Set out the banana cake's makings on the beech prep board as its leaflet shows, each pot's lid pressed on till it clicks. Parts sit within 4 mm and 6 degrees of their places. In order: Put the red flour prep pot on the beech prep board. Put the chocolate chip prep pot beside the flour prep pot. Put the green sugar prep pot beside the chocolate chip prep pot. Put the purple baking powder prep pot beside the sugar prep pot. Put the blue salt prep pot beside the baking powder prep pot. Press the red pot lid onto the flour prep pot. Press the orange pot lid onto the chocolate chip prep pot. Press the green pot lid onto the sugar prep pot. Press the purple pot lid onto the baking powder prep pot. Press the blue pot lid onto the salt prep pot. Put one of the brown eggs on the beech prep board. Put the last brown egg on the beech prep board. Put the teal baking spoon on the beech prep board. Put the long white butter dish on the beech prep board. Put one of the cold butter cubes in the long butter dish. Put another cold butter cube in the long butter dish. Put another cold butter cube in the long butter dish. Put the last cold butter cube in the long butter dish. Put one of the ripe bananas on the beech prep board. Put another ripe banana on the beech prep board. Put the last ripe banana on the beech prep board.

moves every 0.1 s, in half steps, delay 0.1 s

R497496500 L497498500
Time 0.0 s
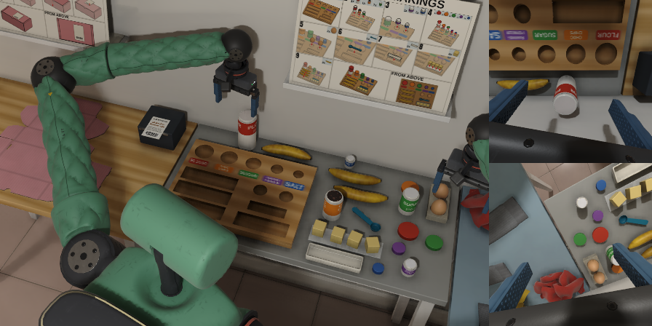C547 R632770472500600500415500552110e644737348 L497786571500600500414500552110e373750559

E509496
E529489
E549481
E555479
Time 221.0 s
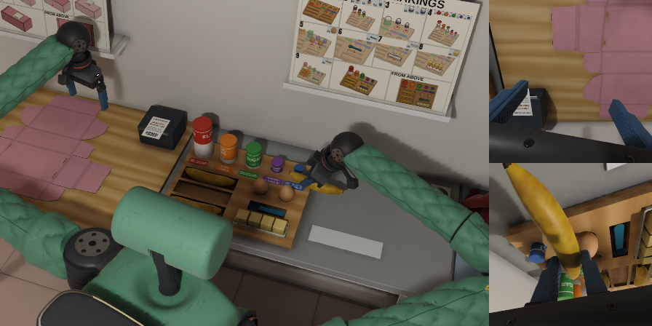C547 R545814526459587527456508410028e649771416 L390782573500600500414500552110e300781504

R397490498492500497500
R394498502494498496500e453476596
R395506504496498497500e447480597
R396512506496500497500e447484592
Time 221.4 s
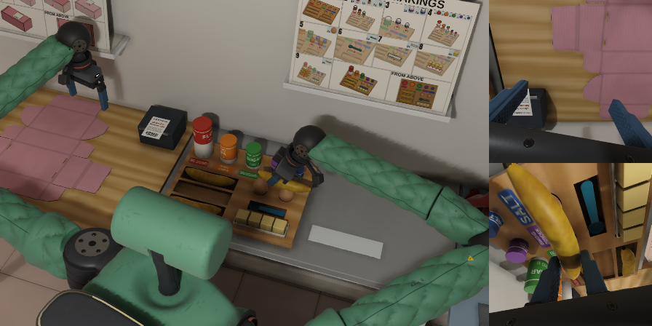C547 R521812526461590522457503410028e640764434 L391782573500600500414500552110e300781504

R398516505e441488590
R398518509499500498500e433488592
R397518512498500496500
R396518515498500496500
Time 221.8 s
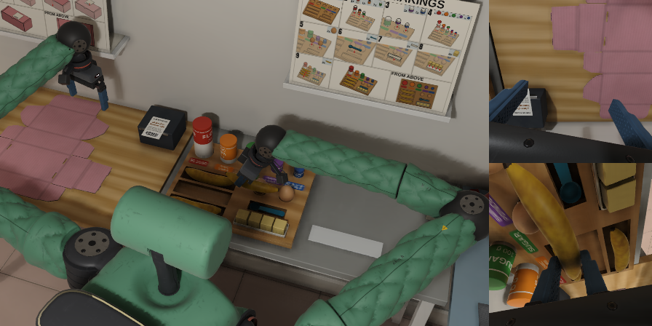C547 R498816528463591520457502410028e627759453 L391782573500600500414500552110e300781504

R400518513496500497500
R401520512496498497500e416504585
R417522511e427504569
R436524506499500498500e441510553
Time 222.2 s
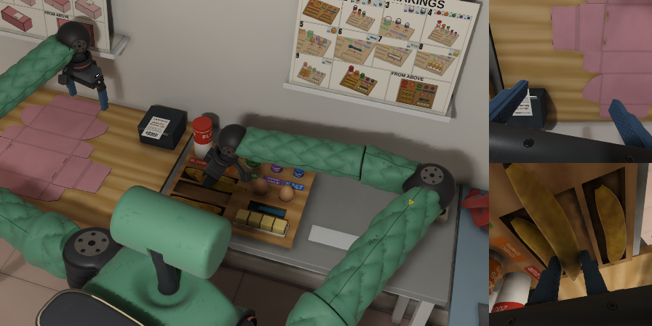C547 R475821531466592517458501409028e610758472 L391782573500600500414500552110e300781504

R461522501e457512536
R477516498
hold
hold
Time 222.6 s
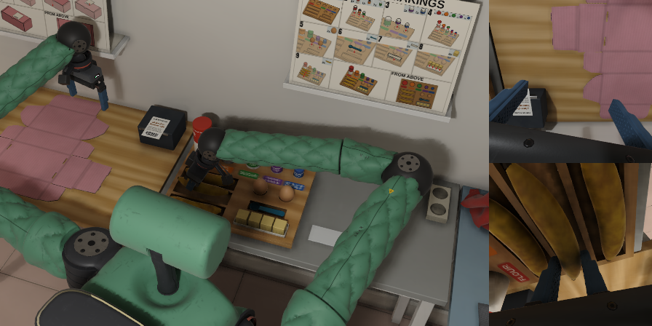C547 R465826532466593516457501409028e601759479 L391782573500600500414500552110e301781505

R501496497
hold
hold
R501500497501498502500
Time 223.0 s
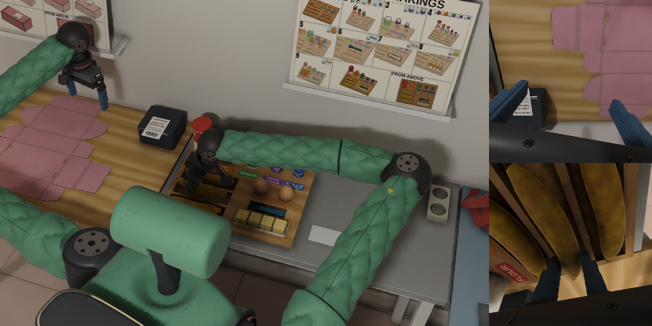C547 R465827532466593517458501409028e601759480 L391782573500600500414500552110e300781504

R501504497502496504500
R501510497501496502500
R501516497
R499514498
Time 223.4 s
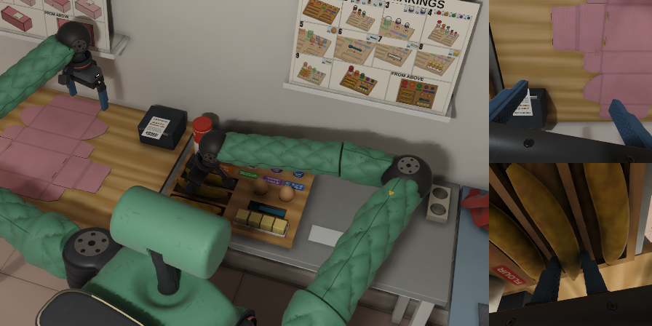C547 R465829532465592516460501408028e601761480 L391782573500600500414500552110e300781504

R501510497500500500510
R501504497
hold
hold
